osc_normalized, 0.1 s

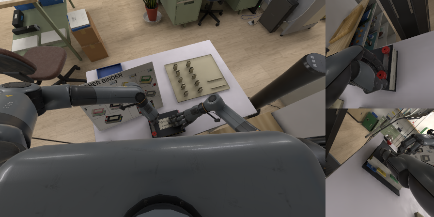R 324 -156 726, -3 24 -97, -25 94 24, 28, tips 58 103 74, 33 143 96, 6 153 101, -22 145 97. L 330 52 784, 1 0 -100, 71 71 0, 19, tips 17 -31 124, 25 -67 125, 6 -66 124, -13 -40 67. Base. Head -4 68. Camera 106 -3 1499, 38 -3 -93, -7 -100 0

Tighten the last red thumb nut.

[0.000, 0.000, 0.000, 0.000, 0.000, 0.000, 0.72, 0.000, 0.000, 0.000, 0.000, 0.000, 0.000, 0.000, 0.000, 0.000, 0.000, 0.000, 0.000, 0.000, 0.000, 0.000, -0.005, 0.003, -0.309, 0.98, 0.008, -0.064, -0.027, -0.003, 0.032, -0.009, 0.000, 0.031, -0.010, 0.001, 0.000, -0.010, 0.000, 0.000, 0.000, 0.000, 0.000]
